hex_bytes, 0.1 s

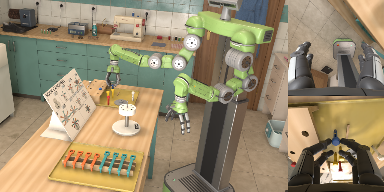R -174 871 2003, -4 97 -24, 99 0 -16, 21, tips 18 -18 147, 18 19 146, -18 14 147, -18 -15 147. L 236 821 1397, 0 100 0, -52 0 86, 126, tips 18 74 147, 18 -74 147, -18 -74 147, -18 74 147. Base. Camera 1809, 3 43 90, 100 -7 0

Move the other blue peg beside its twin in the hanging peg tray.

800800800800800800FC880085C7E580078B7D980078D7CC8008767CC800800800800800800000800800800800800800800800800800800800800800800
